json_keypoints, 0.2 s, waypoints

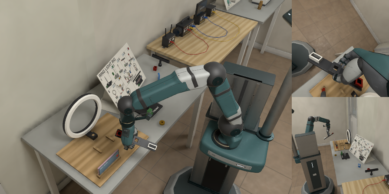R 323 -375 210, -60 -1 -80, 80 2 -60, 31, tips 15 25 124, 21 70 125, 5 71 125. Base. Camera 1024 -4 1148, -69 -32 -65, -44 90 3
{"arm": {"points": [395.3, -373.7, 305.9, 302.8, -375.7, 225.5, 343.1, -374.7, 194.9], "thumb": [14.8, 24.9, 124.1], "index": [20.8, 70.2, 125.1], "middle": [4.7, 70.9, 124.9]}, "base": [0.0, 0.0, 0.000]}

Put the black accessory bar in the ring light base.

{"arm": {"points": [394.4, -373.7, 306.5, 307.9, -375.6, 221.5, 336.3, -374.9, 200.0], "thumb": [16.7, 46.6, 117.4], "index": [20.1, 56.0, 121.4], "middle": [4.9, 62.9, 122.2]}, "base": [-44.6, 0.0, 0.000]}
